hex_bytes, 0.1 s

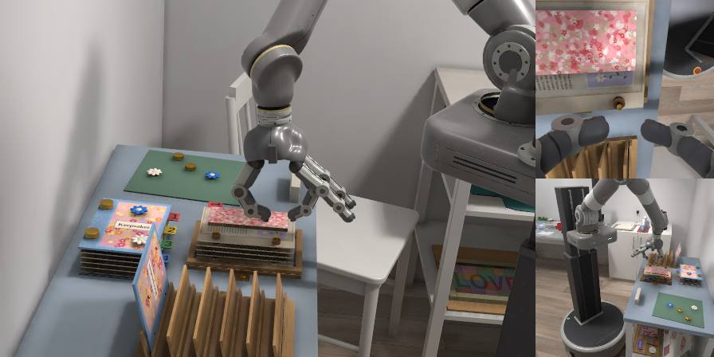R 77 755 1358, 12 98 -13, 99 -14 -9, 29, tips 0 -27 162, 30 125 156, 0 26 165, -30 124 157. Base. Camera 866, 3 45 89, 100 -7 0

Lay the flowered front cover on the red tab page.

80080080080080080032480071A80A8008008008008DA80C800800800800800800
